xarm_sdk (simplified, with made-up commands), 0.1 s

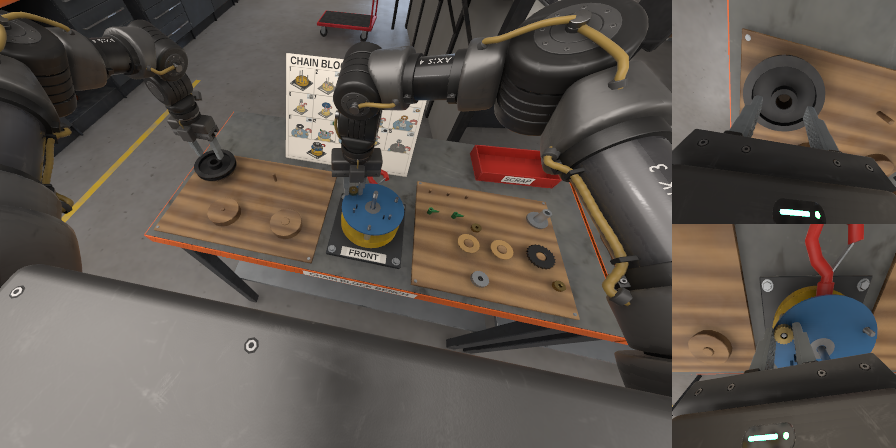R 518 45 103, 0 0 -100, 20 -98 0, 24. L 599 507 75, 0 0 -100, -3 -100 0, 58. Base. Camera 117 13 589, 51 10 -86, 19 -98 0
right.set_servo_cartesian([518.2, 45.2, 102.8, 179.8, 0.0, 11.3])
right.set_gripper_position(189)
left.set_servo_cartesian([599.1, 506.8, 74.6, -180.0, 0.3, -1.5])
left.set_gripper_position(451)
base.move(0.0, 0.0, 0.0)

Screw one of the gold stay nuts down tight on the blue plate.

right.set_servo_cartesian([518.3, 45.4, 103.8, 179.8, 0.0, -18.8])
right.set_gripper_position(151)
left.set_servo_cartesian([599.1, 506.8, 74.5, -180.0, 0.3, -1.5])
